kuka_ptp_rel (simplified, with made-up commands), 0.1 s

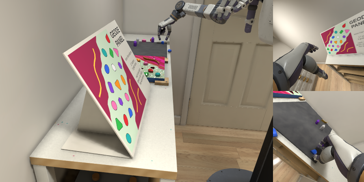R joints -43 54 79 43 87 -73 -68, 98 -848 897, 4 -1 -100, 95 -30 4, 17, tips 15 25 125, 15 69 126, 7 44 74, -10 40 66, -21 39 60. L joints 125 17 -97 143 -113 99 -53, 381 22 1162, 35 0 -94, -94 -2 -35, 96, tips 15 12 123, 21 -106 124, 4 -106 125, -13 -107 122, -28 -104 102. Torso joints 740. Base. Camera 832 470 1257, -34 -82 -45, -93 37 2

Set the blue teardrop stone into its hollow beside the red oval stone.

R: PTP_REL {A1 0.68, A2 0.28, A3 -0.60, A4 -1.12, A5 -0.04, A6 0.19, A7 -0.52}
